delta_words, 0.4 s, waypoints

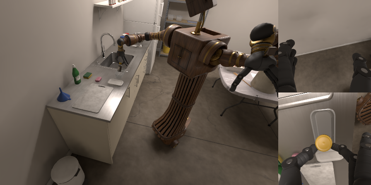R -165 762 1414, -2 100 -8, 95 0 -32, 28, tips 0 -25 144, 23 87 141, 0 21 146, -23 87 141. L 461 292 393, -16 67 -72, -87 25 43, 126, tips 0 76 145, 23 -74 147, 0 -74 147, -23 -74 147. Camera 1844, 4 65 76, 100 -7 0

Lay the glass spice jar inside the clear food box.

R left 1 down 8 near 1 tipaway 0 close 15t500520492i500501499m500470486r500501499 L right 2
